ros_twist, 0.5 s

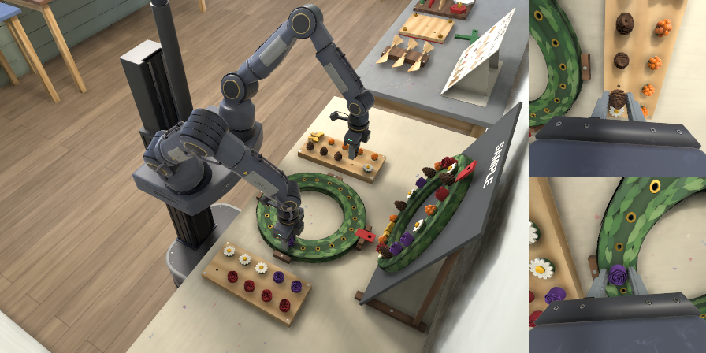R 467 -152 41, 0 0 -100, 1 100 0, 38. L 499 271 90, 0 1 -100, 0 100 1, 30. Base. Camera 825 -770 1105, -39 56 -73, 85 53 -5

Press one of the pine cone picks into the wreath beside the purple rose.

right_twist: {linear: {x: -0.001, y: 0.000, z: 0.057}, angular: {x: 0.00, y: 0.00, z: 0.00}}
right_gripper: {position: 0.047}
left_twist: {linear: {x: -0.040, y: -0.216, z: 0.043}, angular: {x: 0.00, y: 0.00, z: 0.00}}
left_gripper: {position: 0.019}
cmd_vel: {linear: {x: 0.000, y: 0.000}, angular: {z: 0.000}}
